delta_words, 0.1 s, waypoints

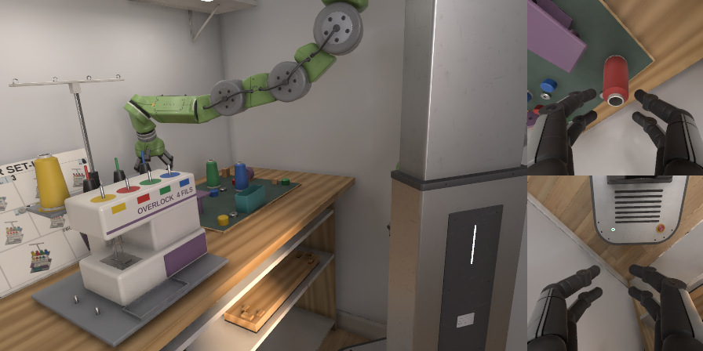R 466 586 1119, 0 100 0, -97 0 -22, 40, tips 18 -28 146, 18 28 147, -18 28 147, -18 -28 147. L -397 303 1176, -5 92 39, -99 0 -12, 53, tips 19 35 147, 18 -35 147, -18 -35 147, -18 35 147. Base. Camera 1236, -2 27 96, 100 7 0

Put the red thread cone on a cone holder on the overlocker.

R right 0 tipaway 0 open 1i500500500m500500500r500500500 L left 2 down 29 tipaway 0 open 1i500500500m500500500r500500500 B500500500
